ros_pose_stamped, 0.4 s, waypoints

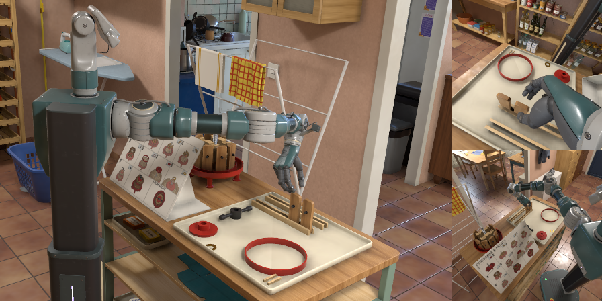R 238 -660 151, -21 -36 -91, -69 71 -12, 36, tips 14 21 124, 24 72 125, 6 72 125, -10 40 66, -21 39 60. Base. Camera -1493 -404 903, 94 -1 -35, 1 -100 5
pose: {position: {x: 0.2381, y: -0.6596, z: 0.1507}, orientation: {x: 0.358, y: -0.909, z: 0.133, w: 0.168}}
gripper: {position: 0.0361}
thumb: {thumb_x: 0.0145, thumb_y: 0.0210, thumb_z: 0.1244}
index: {index_x: 0.0239, index_y: 0.0723, index_z: 0.1249}
middle: {middle_x: 0.0058, middle_y: 0.0720, middle_z: 0.1249}
ring: {ring_x: -0.0096, ring_y: 0.0399, ring_z: 0.0657}
little: {little_x: -0.0214, little_y: 0.0387, little_z: 0.0596}
base: {forward: 0.0000, left: 0.0000, turn_left: 0.000}

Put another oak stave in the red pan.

pose: {position: {x: 0.2696, y: -0.6480, z: 0.1509}, orientation: {x: 0.381, y: -0.899, z: 0.136, w: 0.166}}
gripper: {position: 0.0355}
thumb: {thumb_x: 0.0146, thumb_y: 0.0205, thumb_z: 0.1243}
ring: {ring_x: -0.0096, ring_y: 0.0399, ring_z: 0.0656}
little: {little_x: -0.0210, little_y: 0.0392, little_z: 0.0593}
base: {forward: 0.0012, left: 0.0012, turn_left: -0.044}
